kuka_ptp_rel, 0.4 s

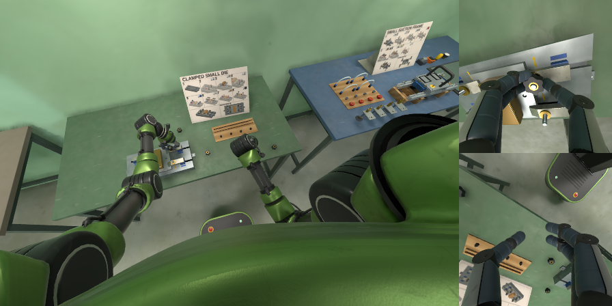R joints -16 -12 118 -36 -87 -119, 417 -194 173, 0 0 -100, -64 76 0, 32, tips 0 -25 145, 12 24 146, -12 24 146. L joints 3 29 54 30 -94 69, 620 208 91, 4 13 -99, -29 -95 -14, 18, tips 0 18 144, 12 -15 146, -12 -19 147. Torso joints 833. Base. Camera 94 -16 957, 42 -11 -90, -25 -97 0

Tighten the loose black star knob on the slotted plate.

R: PTP_REL {A1 -0.01, A2 -0.07, A3 0.09, A4 0.00, A5 0.00, A6 0.01}
R: GRIP(32.2)
L: PTP_REL {A1 -0.35, A2 1.45, A3 -2.29, A4 -2.97, A5 -4.56, A6 -10.21}
L: GRIP(3.5)
